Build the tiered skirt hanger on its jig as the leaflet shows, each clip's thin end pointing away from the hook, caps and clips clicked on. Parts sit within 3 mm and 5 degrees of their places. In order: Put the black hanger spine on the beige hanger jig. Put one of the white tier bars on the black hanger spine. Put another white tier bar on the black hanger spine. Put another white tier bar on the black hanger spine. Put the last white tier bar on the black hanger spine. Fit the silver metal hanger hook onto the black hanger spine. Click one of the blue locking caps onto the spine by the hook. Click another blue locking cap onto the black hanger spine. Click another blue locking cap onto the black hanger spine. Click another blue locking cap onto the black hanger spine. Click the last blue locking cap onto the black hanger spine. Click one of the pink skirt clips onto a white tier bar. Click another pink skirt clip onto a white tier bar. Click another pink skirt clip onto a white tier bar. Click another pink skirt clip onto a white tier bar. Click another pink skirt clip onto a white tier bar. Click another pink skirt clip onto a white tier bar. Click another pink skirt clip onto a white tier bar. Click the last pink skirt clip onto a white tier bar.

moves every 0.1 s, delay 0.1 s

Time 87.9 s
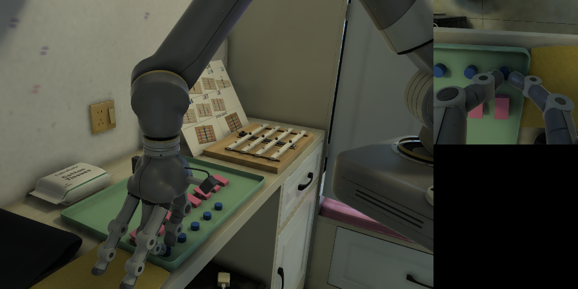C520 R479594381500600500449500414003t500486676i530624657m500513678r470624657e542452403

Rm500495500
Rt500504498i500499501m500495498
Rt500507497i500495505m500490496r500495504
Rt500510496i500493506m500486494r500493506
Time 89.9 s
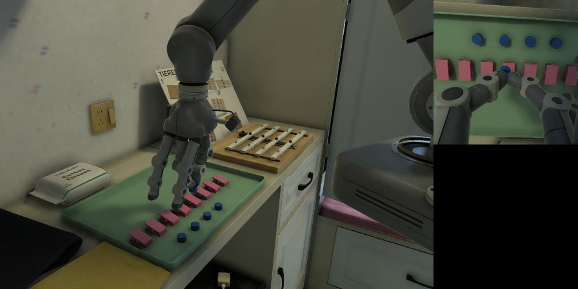C520 R491579422500600500449500414000t500491676i530595676m500510679r470595676e563442417

R514501549
R515500549
R515500549
R515500549
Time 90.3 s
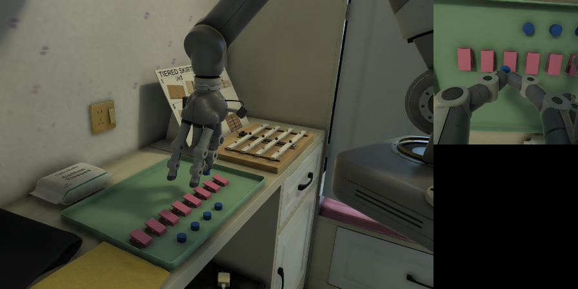C520 R498579444500600500449500414000t500491676i530595676m500510679r470595676e567442424

R514500550
R515500549
R515500549
R514500549
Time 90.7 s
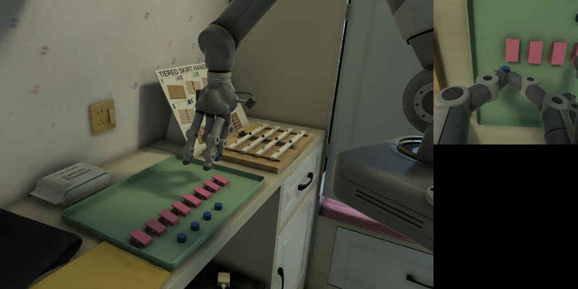C520 R504579463500600500449500414000t500491676i530595676m500510679r470595676e570444430

R514500549
R515500549
R515500549
R514500549
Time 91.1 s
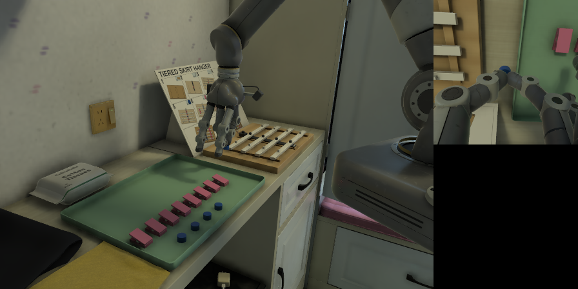C520 R511579488500600500449500414000t500491676i530595676m500510679r470595676e573448442

R514500549
R515500549
R515500549
R514500549e500515520
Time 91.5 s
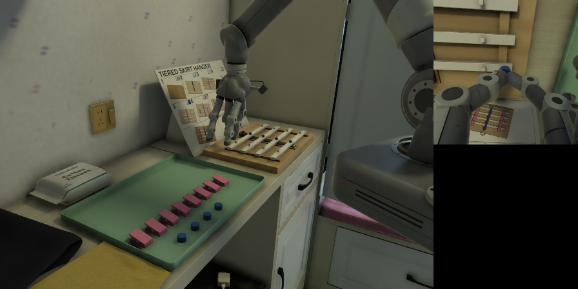C520 R517579510500600500449500414000t500491676i530595676m500510679r470595676e575454452

R514500549
R514500549
R515502547
R512503539
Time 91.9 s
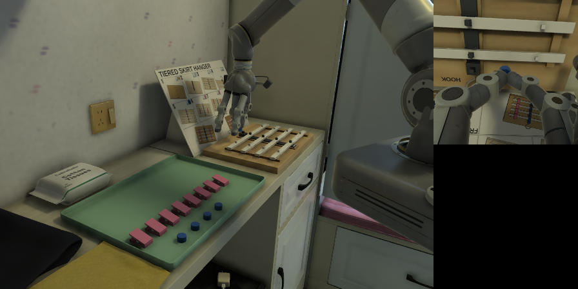C520 R523579530500600499449500414000t500491676i530595676m500510679r470595676e575461459

R508504528
R504506516
R502508506
R500505501
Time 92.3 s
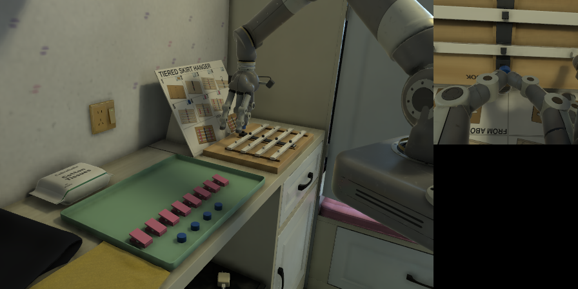C520 R526582540500600500449500414000t500491676i530595676m500510679r470595676e575469467

R500501500
hold
hold
R500501501
R500502501
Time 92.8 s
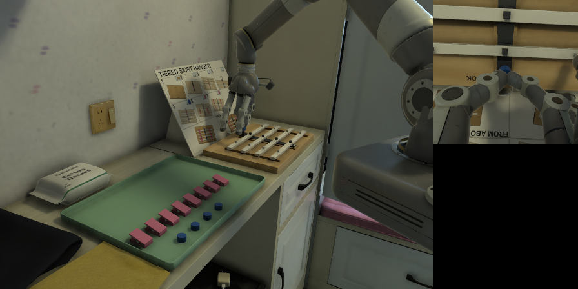C520 R526582540500600500449500414000t500491676i530595676m500510679r470595676e575469467

R501502501
R501502501
hold
R500502500
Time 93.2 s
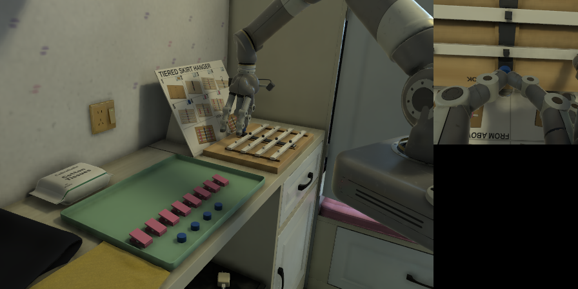C520 R527583541500600500449500414000t500491676i530595676m500510679r470595676e575469467

R500503500
R500504500
R500504500
R500505500
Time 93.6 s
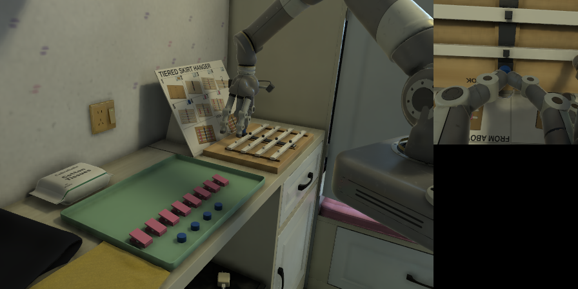C520 R527585541500600500449500414000t500491676i530595676m500510679r470595676e575470468

R500505500
R500500500
hold
hold
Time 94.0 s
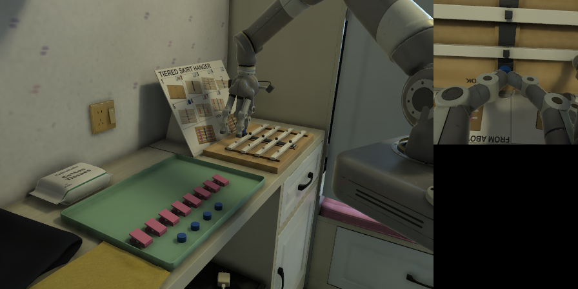C520 R527585541500600500449500414000t500491676i530595676m500510679r470595676e575470468

hold
hold
hold
R500503500500500499500
R501505500
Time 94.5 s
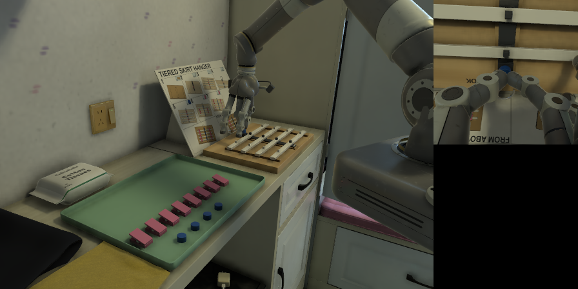C520 R527585541500600500449500414000t500491676i530595676m500510679r470595676e575470468

R501508500
R501510500
R501510500
hold
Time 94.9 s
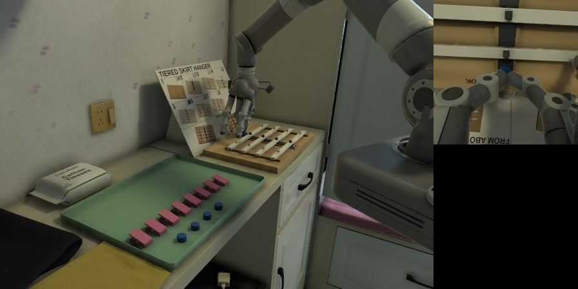C520 R527585541500600501449501414000t500491676i530595676m500510678r470595676e574470468

hold
R501505500t500506497i500502498m500488495r500503499
R501500500t500498498i500514492m500496497r500514493
R501497500t500490500i500517491m500506499r500517491
R500495498t500488500i500523486m500509500r500521487
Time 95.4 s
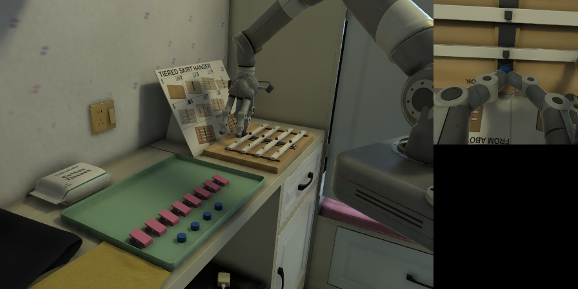C520 R527585541501600500449500414000t500489675i530605671m500510677r470606671e575470468

R498490492i500518487r500516489
R495487482i500512490r500512490
R491490467i500507494r500507494
R487495454r500505496
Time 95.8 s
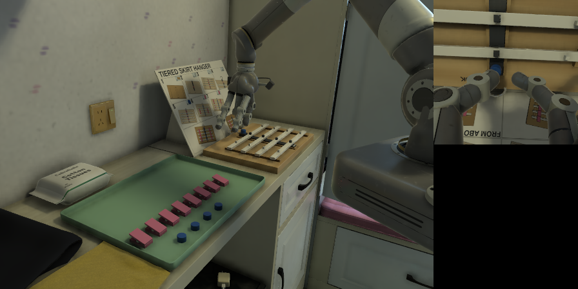C520 R525581535501600500449501414016t500479676i530622659m500518678r470620661e575466465

R485498449m500501500
R486499448
R487500448
R486500448
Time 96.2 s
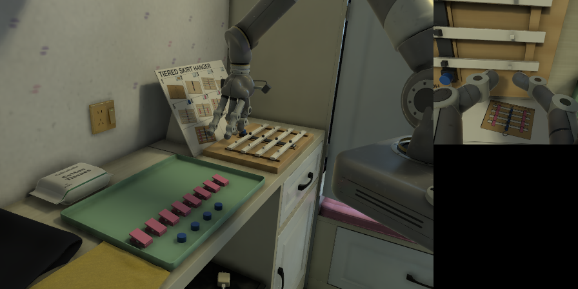C520 R519580512501600501449501414018t500479676i530625657m500519678r470623659e574456454

R485500448
R485500449
R486500449
R486499449
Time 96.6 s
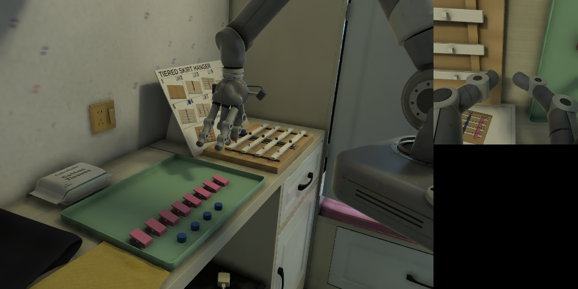C520 R512580489501600501449501414018t500479676i530625657m500519678r470623659e572449443

R486499448
R486500448
R486500448
R486500449
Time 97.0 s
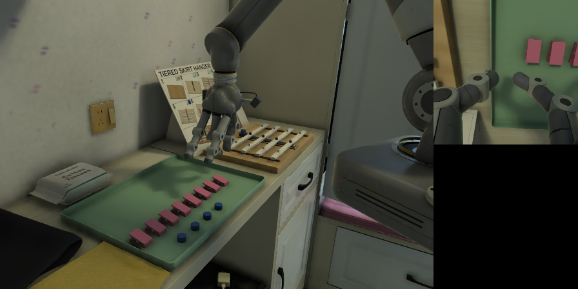C520 R505580463501600501449501414018t500479676i530625657m500519678r470623659e570444431

R486500449
R486500449
R485500449
R486500448
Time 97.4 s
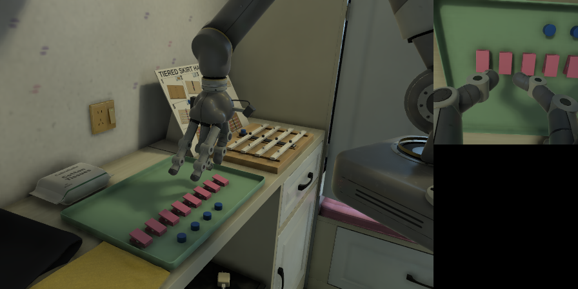C520 R499580440501600501449501414018t500479676i530625657m500519678r470623659e567442422

R486500448
R486500449
R486500449
R486500449
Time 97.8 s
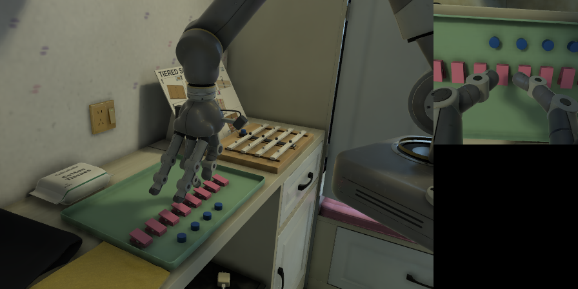C520 R493580416501600501449501414018t500479676i530625657m500519678r470623659e562442415

R486502449
R486504450
R489508459
R492511471
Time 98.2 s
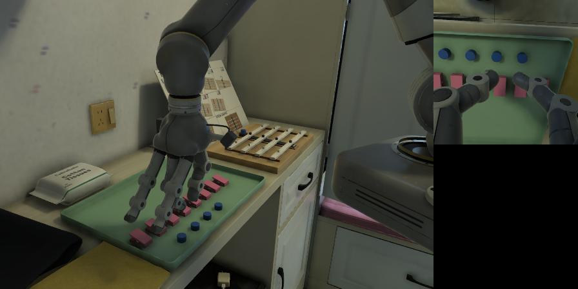C520 R487582395501600501449501414018t500479676i530625657m500520678r470623659e555444409

R496512485
R499511495
R500506500
hold
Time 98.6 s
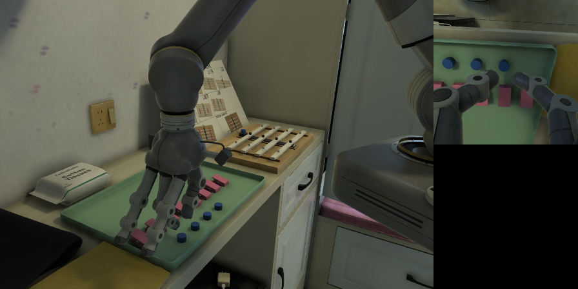C520 R486587391501600500449501414018t500479676i530625657m500520678r470623659e552446408

hold
R501510500499500501500t500504500m500495500
R500520500
R500518501500500501500t500504500m500495500
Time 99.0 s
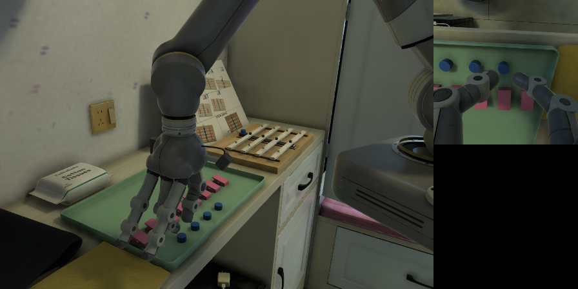C520 R486590391500600499449500414015t500480676i530625657m500518678r470623659e551447408

R500511501t500504500m500494500
R501504500t500504500m500495500
R500501500t500504500m500494500
Rt500504500m500494499
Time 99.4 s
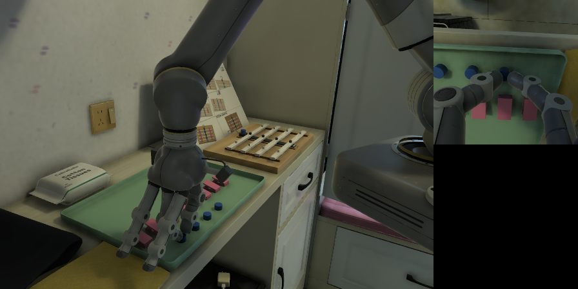C520 R486594391500600500449500414004t500485676i530625657m500511679r470623659e547449409

Rt500505500m500499499
Rm500500499
Rt500505500
Rt500502499m500495499r500501499
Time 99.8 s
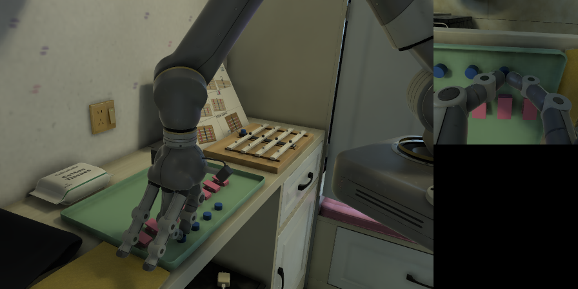C520 R486594391500600500449500414000t500488676i530625657m500511678r470623659e547449409

Rt500504498i500497503m500490497r500499501
Rt500507497i500493506m500486495r500494505
Rt500506497i500492506r500491507
R500498500i500492506r500491507
R500494501i500492506r500492506
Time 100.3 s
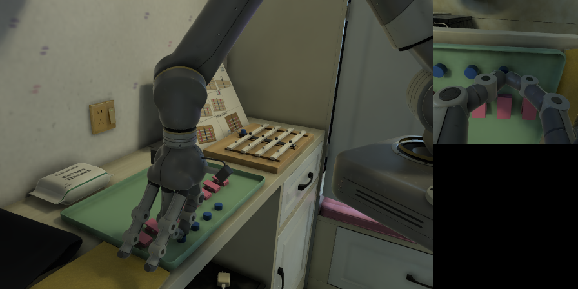C520 R486594391499600500449500414000t500489675i530617663m500508678r470616664e548449409

R500484502i500492505r500492505
R502475505i500492505r500493505e517488497
R506471517i500492505r500494503
R510471530i500492505r500495503
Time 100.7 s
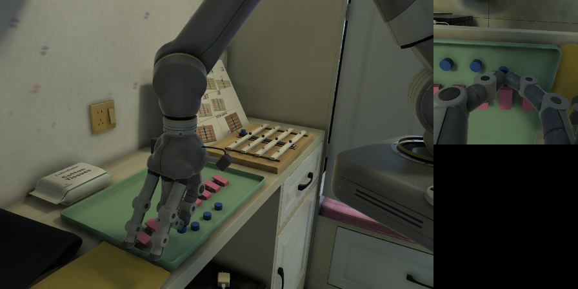C520 R486587392499600500449499414000t500488676i530609669m500508678r470608670e552446408

R513479541i500492505r500498501
R516490546i500492504r500496502
R516497548
R515499549i500496502
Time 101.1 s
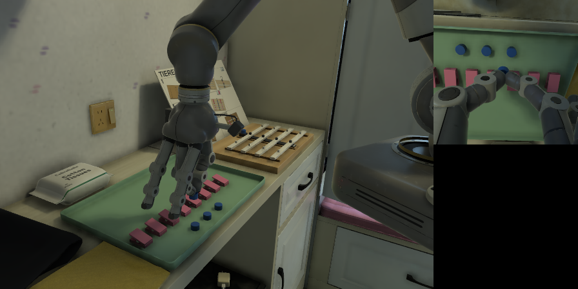C520 R491578409499600500449499414000t500488676i530600674m500508678r470604672e563441412

R516500549i500496502r500496502
R516500549
R516500549
R516500549
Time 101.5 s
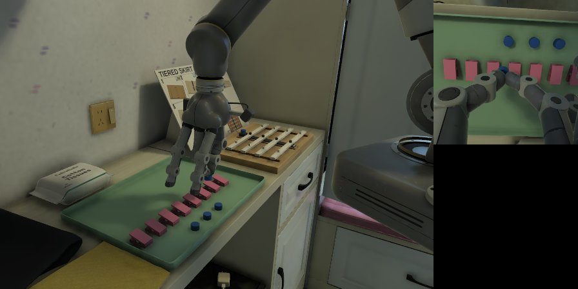C520 R498578431499600499449499414000t500488676i530595676m500508678r470599675e569440418

R516500548r500498501
R516500548
R516500549
R515500549
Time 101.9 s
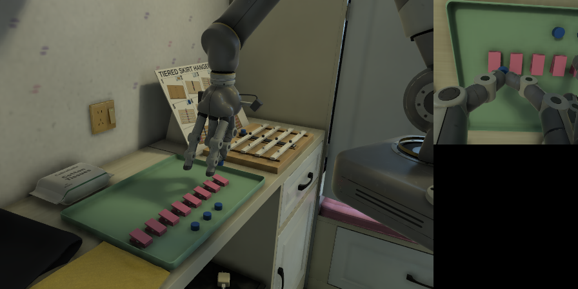C520 R506578453499600499449499414000t500488676i530595677m500508678r470597676e572441426

R515500548
R516500548
R516500549
R516500549
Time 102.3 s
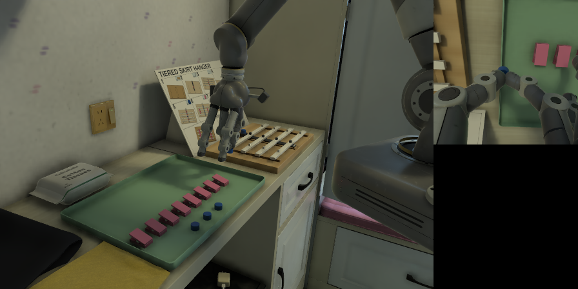C520 R512578475499600499449499414000t500488676i530595677m500508678r470597676e575443434

R516500549
R516500548
R516500549
R516500548
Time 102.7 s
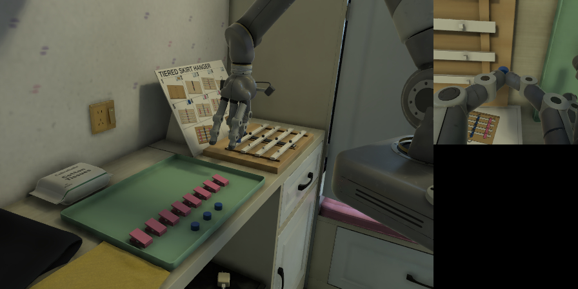C520 R521578499500600499449499414000t500488676i530595677m500508678r470597676e577449446

R516500548
R515500549
R515501549
R515503546
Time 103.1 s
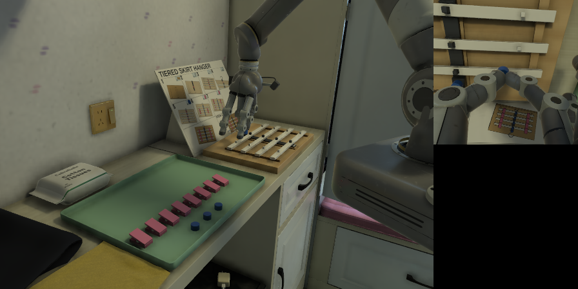C520 R527578521500600499449499414000t500488676i530595677m500508678r470597676e579457457

R513505537
R509507528
R505508515
R502509505
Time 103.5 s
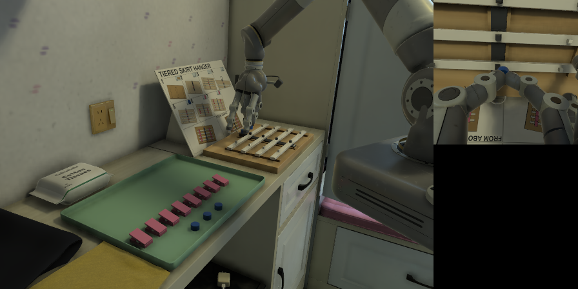C520 R532580536500600499449499414000t500488676i530595677m500508678r470597676e580463464

R500505501
hold
hold
hold
